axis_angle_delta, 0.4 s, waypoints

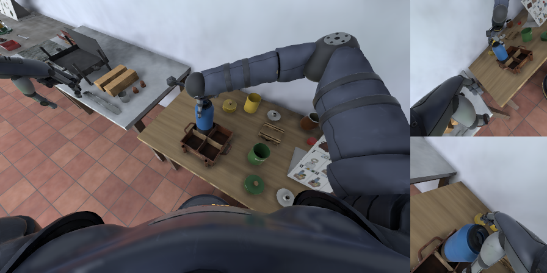R 549 -41 232, 0 0 -100, 91 -42 0, 96, tips 15 -19 120, 21 112 121, 5 112 122, -12 112 118, -27 105 102. L 456 390 402, 0 0 -100, -64 77 0, 53, tips 15 -13 125, 24 -80 126, 7 -81 126, -10 -40 66, -22 -39 59. Base. Head -5 60. Camera 116 -5 700, 50 -4 -87, -9 -100 0

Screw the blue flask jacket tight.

right position: -0.1 0.0 0.0; rotation: 0.01 0.01 1.00 46.0; thumb: 0.0 0.0 0.0; index: 0.0 0.0 0.0; middle: 0.0 0.0 0.0; ring: 0.0 0.0 0.0; little: 0.0 0.3 -0.2
left position: 0.0 0.0 0.0; gripper: 5.3; thumb: 0.0 0.0 0.0; index: 0.0 0.0 0.0; middle: 0.0 0.0 0.0; ring: 0.0 0.0 0.0; little: 0.0 0.0 0.0
base: 0.0 0.0 0.0
